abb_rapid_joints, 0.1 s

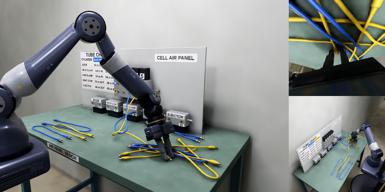R joints 31 57 78 -39 41 98, 474 -359 15, -8 -44 -89, 99 -16 -1, 22. Torso joints 548. Base. Camera -146 -756 390, 76 62 -20, 63 -77 -1
MoveAbsJ [31.2,57.1,78.4,-39.3,41.4,97.5], vmax, fine, tool0;
g_MoveTo 21.7;
Set_torso [547.9];
Set_base [0.0,0.0,0.0];

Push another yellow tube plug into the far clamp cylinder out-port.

MoveAbsJ [31.1,56.9,78.6,-38.8,41.5,97.1], vmax, fine, tool0;
Set_base [0.1,0.0,0.0];
